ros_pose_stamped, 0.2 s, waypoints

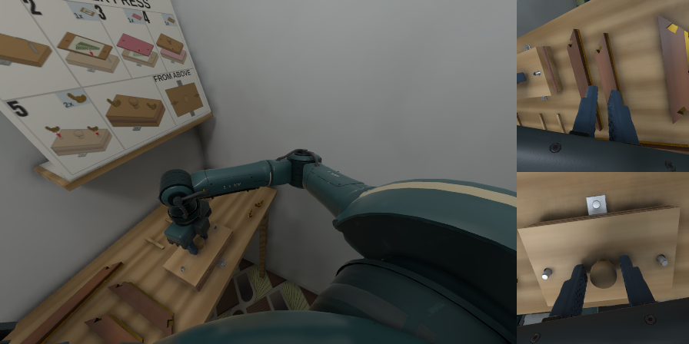R 405 -79 62, 1 0 -100, 55 -84 1, 39. L 319 180 122, -1 -48 -88, 4 88 -48, 14. Base. Camera 98 -53 511, 63 -48 -61, -61 -79 0
right_pose: {position: {x: 0.4054, y: -0.0785, z: 0.0619}, orientation: {x: 0.959, y: 0.285, z: 0.004, w: 0.003}}
right_gripper: {position: 0.0389}
left_pose: {position: {x: 0.3191, y: 0.1798, z: 0.1224}, orientation: {x: -0.020, y: -0.969, z: 0.245, w: 0.001}}
left_gripper: {position: 0.0138}
base: {forward: 0.0000, left: 0.0000, turn_left: 0.000}

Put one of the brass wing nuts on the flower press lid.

right_pose: {position: {x: 0.4054, y: -0.0785, z: 0.0699}, orientation: {x: 0.959, y: 0.285, z: 0.004, w: 0.004}}
right_gripper: {position: 0.0519}
left_pose: {position: {x: 0.3191, y: 0.1798, z: 0.1225}, orientation: {x: -0.020, y: -0.969, z: 0.245, w: 0.001}}
base: {forward: -0.0002, left: -0.0001, turn_left: 0.000}
